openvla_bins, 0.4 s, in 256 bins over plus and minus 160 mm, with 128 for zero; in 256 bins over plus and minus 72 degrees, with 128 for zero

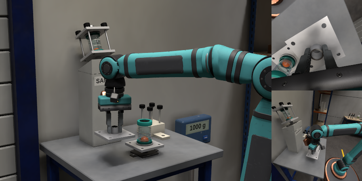R -75 138 1382, -1 98 19, -96 4 -27, 28. Camera 529, 1 -98 -19

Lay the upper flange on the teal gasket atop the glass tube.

182 86 167 128 125 128 0
